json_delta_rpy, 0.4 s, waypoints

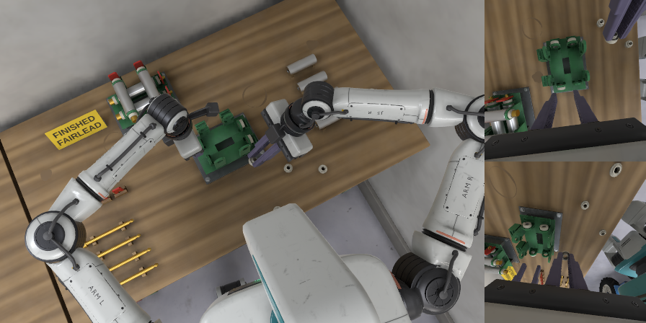R 415 -51 146, -8 50 -86, -99 -15 0, 15. L 508 87 117, 2 -8 -100, -99 -16 0, 42. Base. Camera 187 57 1128, 23 -7 -97, -32 -95 -1

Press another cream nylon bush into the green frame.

{"right": {"position": {"x": 21.5, "y": 13.8, "z": 38.0}, "rotation": {"roll": 13.2, "pitch": 2.1, "yaw": 0.3}, "grip": 0.00}, "left": {"position": {"x": -31.7, "y": -31.5, "z": 30.0}, "rotation": {"roll": -17.4, "pitch": -2.4, "yaw": 0.0}}, "base": {"forward": 0.1, "left": -0.4, "turn_left": -0.1}}
